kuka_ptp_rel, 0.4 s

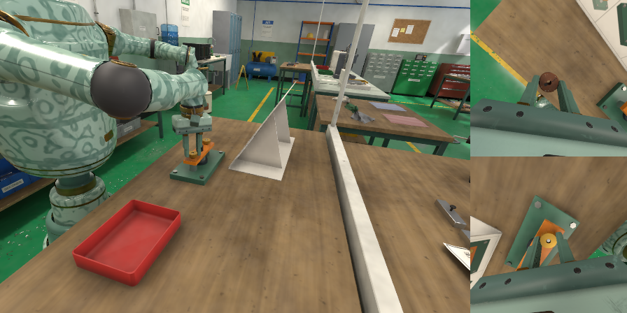R joints 87 22 -95 101 -132 101 112, 434 -60 85, 0 -1 -100, -90 -43 1, 28. L joints 74 73 -74 127 93 -99 -81, 438 337 143, 33 8 -94, 25 -97 0, 35. Torso joints 354. Base. Camera 523 -742 425, 6 89 -46, 100 -4 6

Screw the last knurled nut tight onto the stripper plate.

R: PTP_REL {A1 -4.71, A2 0.33, A3 5.73, A4 0.22, A5 -6.20, A6 5.98, A7 27.77}
R: GRIP(19.4)
L: PTP_REL {A1 0.02, A2 0.02, A3 0.01, A4 0.05, A5 0.02, A6 -0.02, A7 0.03}
L: GRIP(25.3)
